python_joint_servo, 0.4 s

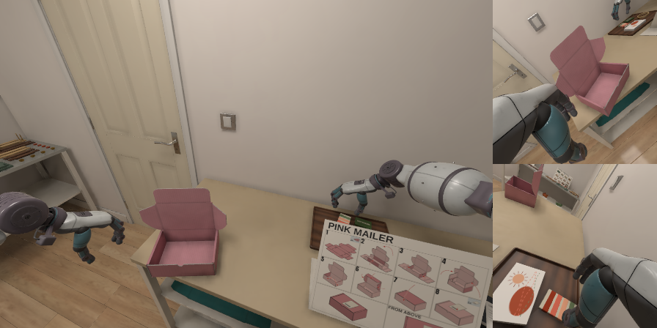R joints 86 61 -93 61 129 -49 -68, 753 -554 901, 0 0 -100, 68 74 0, 69, tips 21 13 153, 30 103 154, 6 103 154. L joints 44 70 -36 110 76 -61 -5, 609 385 986, -8 4 -100, -82 57 9, 62, tips 21 -17 154, 30 -99 155, 6 -99 155. Torso joints 541. Base. Camera 153 -12 1542, 85 -11 -52, -13 -99 0
right.servo_j([1.499, 1.070, -1.631, 1.058, 2.245, -0.859, -1.180])
right.gripper.move(0.069)
right.move_thumb(0.021, 0.013, 0.153)
right.move_index(0.030, 0.103, 0.154)
right.move_middle(0.006, 0.103, 0.154)
left.servo_j([0.765, 1.219, -0.630, 1.914, 1.322, -1.056, -0.090])
left.gripper.move(0.062)
left.move_thumb(0.021, -0.017, 0.154)
left.move_index(0.030, -0.099, 0.155)
left.move_middle(0.006, -0.099, 0.155)
torso.move(0.541)
base.move(0.000, 0.000, 0.000)

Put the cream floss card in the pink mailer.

right.servo_j([1.456, 1.049, -1.611, 1.020, 2.258, -0.849, -1.216])
right.gripper.move(0.063)
right.move_thumb(0.021, 0.017, 0.153)
right.move_index(0.030, 0.100, 0.154)
right.move_middle(0.006, 0.101, 0.154)
left.servo_j([0.766, 1.217, -0.631, 1.913, 1.321, -1.058, -0.090])
left.gripper.move(0.063)
left.move_thumb(0.022, -0.016, 0.153)
left.move_index(0.030, -0.100, 0.155)
left.move_middle(0.006, -0.100, 0.155)
